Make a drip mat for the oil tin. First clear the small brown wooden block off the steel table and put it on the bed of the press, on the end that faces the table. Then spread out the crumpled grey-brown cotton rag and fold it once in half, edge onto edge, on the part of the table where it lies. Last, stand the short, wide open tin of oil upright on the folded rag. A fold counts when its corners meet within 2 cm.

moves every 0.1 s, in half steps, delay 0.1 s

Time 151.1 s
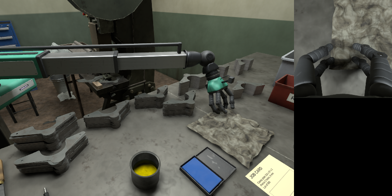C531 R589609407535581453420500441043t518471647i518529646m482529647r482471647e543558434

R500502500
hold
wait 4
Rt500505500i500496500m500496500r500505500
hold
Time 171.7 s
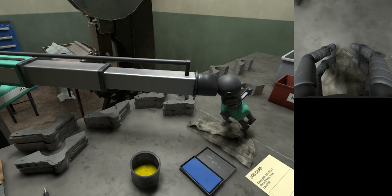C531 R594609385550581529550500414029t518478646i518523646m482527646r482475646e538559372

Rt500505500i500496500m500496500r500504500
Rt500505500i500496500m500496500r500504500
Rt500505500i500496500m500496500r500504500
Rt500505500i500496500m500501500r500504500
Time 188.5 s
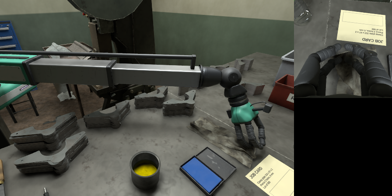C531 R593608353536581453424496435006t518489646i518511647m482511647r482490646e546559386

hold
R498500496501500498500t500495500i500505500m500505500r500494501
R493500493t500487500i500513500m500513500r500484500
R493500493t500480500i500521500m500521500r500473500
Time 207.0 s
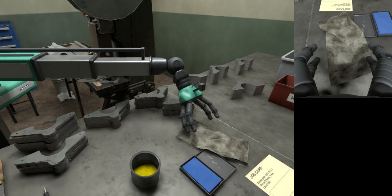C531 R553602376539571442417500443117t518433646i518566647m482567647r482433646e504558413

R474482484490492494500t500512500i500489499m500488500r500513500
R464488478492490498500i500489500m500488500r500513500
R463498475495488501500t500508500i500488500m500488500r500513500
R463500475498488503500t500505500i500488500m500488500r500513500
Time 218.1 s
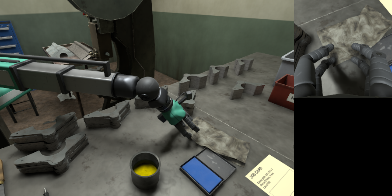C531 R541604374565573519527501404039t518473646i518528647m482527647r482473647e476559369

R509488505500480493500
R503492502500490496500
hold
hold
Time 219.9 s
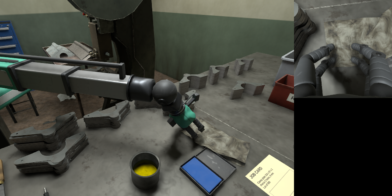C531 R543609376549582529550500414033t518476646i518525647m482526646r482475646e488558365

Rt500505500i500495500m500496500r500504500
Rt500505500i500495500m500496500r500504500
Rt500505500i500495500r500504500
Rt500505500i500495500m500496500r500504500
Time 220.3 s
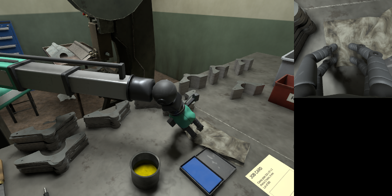C531 R542609375549582529550500414021t518482646i518519647m482523646r482479646e488558365

Rt500505500i500495500m500496501r500504501
Rt500505500i500495500
Rt500505500i500495500m500496501r500504501
Rt500505500i500495500m500495500r500505500
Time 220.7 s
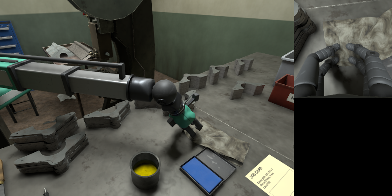C531 R542609375549582529550500414009t518488646i518513647m482520647r482483647e488558365

Rt500505500i500495500m500495500r500505500
Rt500505500i500495500m500495500r500505500
Rt500505500i500495500m500495500r500504500
Rt500505500i500495500m500495500r500504500
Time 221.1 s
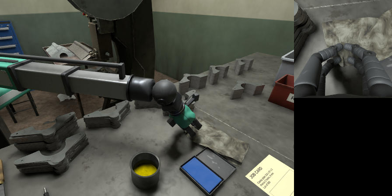C531 R542609375549582529550500414000t518494647i518508647m482516646r482489646e488558365

Rt500505500i500494500r500504501
Rt500505500i500493499m500496501
Rt500505499i500492499m500496501r500504501
Ri500492498m500496500r500504500
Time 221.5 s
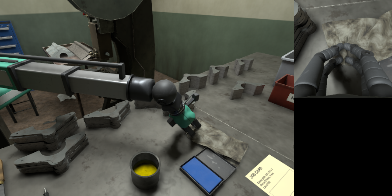C531 R542609375549582529550500414000t518496649i518508649m482512647r482493646e488558365

Rm500495500r500505500
Rm500494500r500505500
Rt500506497i500491496m500497499r500502499
Rt500513494i500481491m500487494r500512494
Rt500521488i500469482m500475487r500524486
Rt500529482i500459471m500465478r500534477
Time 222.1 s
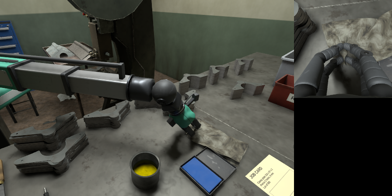C531 R542609375549582529550500414000t518496648i518507649m482511646r482495646e488558365

Rt500529481i500458470m500464478r500534476
hold
Rm500465478
hold
Rt500527482
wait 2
R503494499504500493500
R503486499507500488500
R503476499509500485500
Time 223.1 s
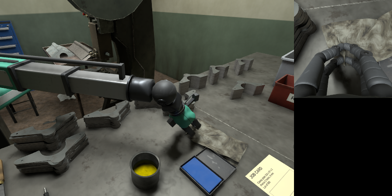C531 R543608375552580530551500414000t518498647i518507649m482510646r482496646e487559364

R503470499510500483500
R504470500510500483500
R510472504509500482500
R515476507508500484500
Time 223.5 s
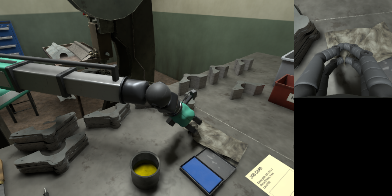C531 R544602376561570536551500414000t518498647i518507649m482510646r482496646e482558361

R520478510508500486500
R522482511506500490500
R523484512504502493500
R525486513504500493500
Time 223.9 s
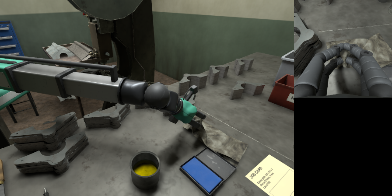C531 R549597378567563539550500414000t518498647i518507649m482510646r482496646e484559362

R525488513504500493500
R520492510503500495500
R512494507503500495500
R506496501
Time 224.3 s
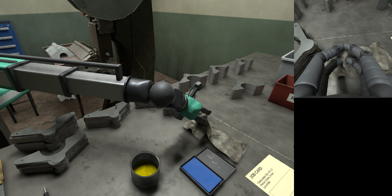C531 R553595380570559541550500414000t518498647i518507649m482510646r482496646e487559363

hold
hold
hold
R500500500
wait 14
R506502506499500502500
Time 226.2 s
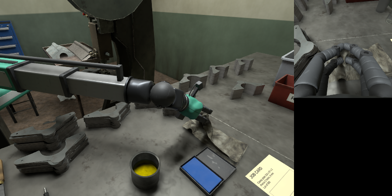C531 R554594380571558541550500414000t518498647i518507649m482510646r482496646e487559363

R513506510498500503500
R519508511497500505500
R522510514496500507500
R521514515495500509500
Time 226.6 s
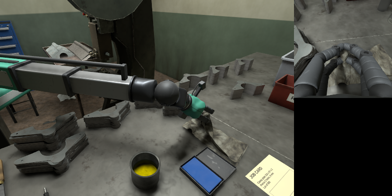C531 R558596383568561540550500414000t518498647i518507649m482510646r482496646e492559366

R515518514496500510500
R497518505496500510500
R480516497494500510500
R474512493495500509500
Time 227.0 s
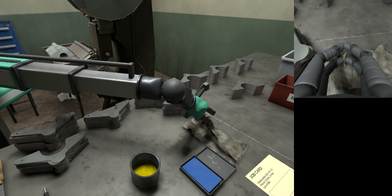C531 R557600384564567537550500414000t518498647i518507649m482510646r482496646e494559368

R474514493495500509500
R473516491495500509500
R475514492495500509500
R476516490495500509500
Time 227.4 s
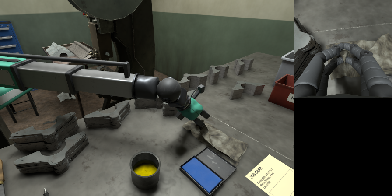C531 R551603382559573535550500414000t518498647i518507649m482510646r482496646e491558368

R477516491495500509500
R482514491495500509500
R489510495
R494504499498500503500
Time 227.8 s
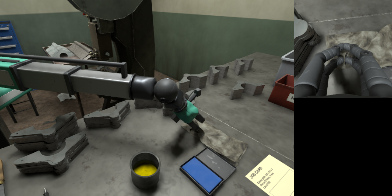C531 R547606381555577532550500414000t518498647i518507649m482510646r482496646e489559368

hold
R500500500
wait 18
R502506504498500503500
R506510506496500507500
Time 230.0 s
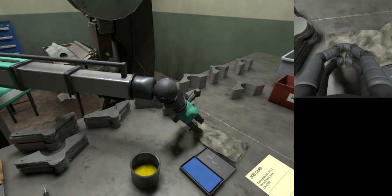C531 R547607381554578532550500414000t518498647i518507649m482510646r482496646e490559368

R505508503496500507500
hold
R500500500500500500500
hold
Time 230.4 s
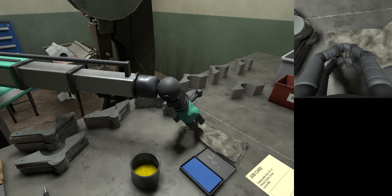C531 R548608381551580530550500414000t518498647i518507649m482510646r482496646e492558369

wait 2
R499502502t500524485i500461474m500468481r500530480
R498502503t500508493i500480487m500484491r500513491
R498500503t500487498i500507496m500506499r500489499
R498500503t500482499i500519498m500515501r500479501
R497500505t500483501i500520500m500518502r500477502
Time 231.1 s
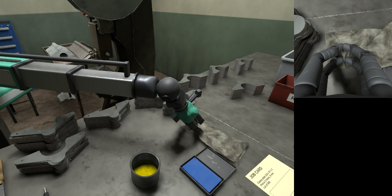C531 R547608382552580530550500414000t518491645i518507645m482511644r482492644e491559370

Rt500487501m500513502r500485502
R498500503m500505500r500494500
R498500503m500501500r500499500
R496498502
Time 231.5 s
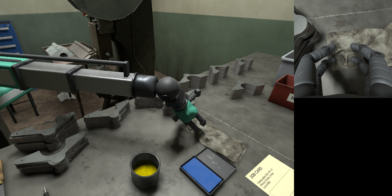C531 R547608383552580530550500414035t518475647i518525646m482526647r482473646e491559371

R496500502
R497500505
hold
R499500502
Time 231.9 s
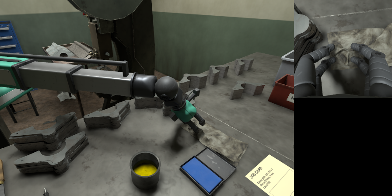C531 R546608384552580530550500414036t518474647i518526646m482526647r482473646e490559371

hold
hold
R498488499504500493500
R495476497509500485500
R491464492515502476500
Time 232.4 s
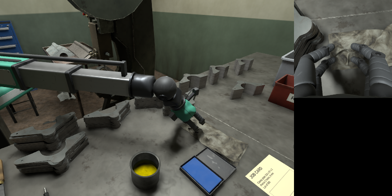C531 R545605383556576533550500414036t518474647i518526646m482526647r482473646e487558370

R488456486517504473500
R477460472512514477500
R467470459508526484500
R460482450504532490500
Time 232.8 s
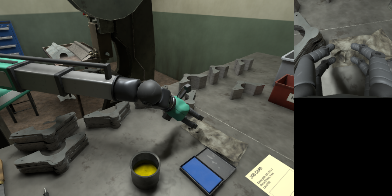C531 R541597377572562532540500409036t518474647i518526646m482526647r482473646e473559365

R462492451500534496500
R470496461501528498500
R479496473500520500500
R489498487500510500500
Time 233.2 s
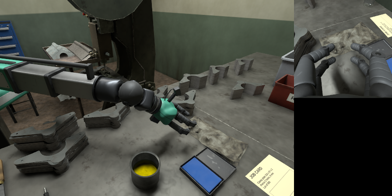C531 R534596368578560517521500402036t518474646i518526646m482526647r482473646e463559366

R498500496
hold
hold
R516500496500508500500
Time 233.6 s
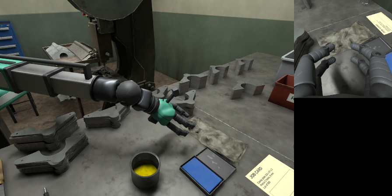C531 R534596367578560516520500402036t518474646i518526646m482526647r482473646e462559366

R535502493500516500500
R553502490499524502500
R564502487499530502500
R572502485499534502500
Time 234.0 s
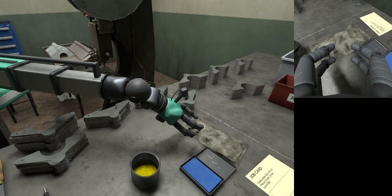C531 R545596365579561502502500400036t518474646i518526646m482526647r482473646e472559371

R570500484500534500500
R569500486500534500500
R569502486502534501500
R572502485502532501500
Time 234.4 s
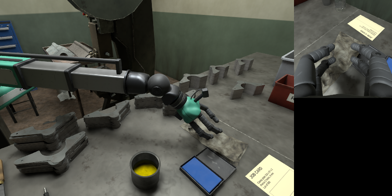C531 R561596361577561482476500403036t518474646i518526646m482526647r482473646e489559378

R570502484499532502500
R570502484499534502500
R568506485502534504500
R559518487507528511500
